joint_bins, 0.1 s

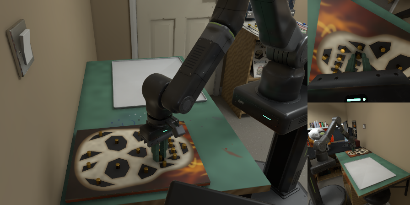R joints -10 56 80 0 44 91, 610 32 31, 0 0 -100, 99 15 0, 18. Torso joints 465. Base. Camera 911 547 571, -41 -75 -51, -88 48 0

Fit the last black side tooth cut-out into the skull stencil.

128 126 128 128 129 128 41 128 128 128 128
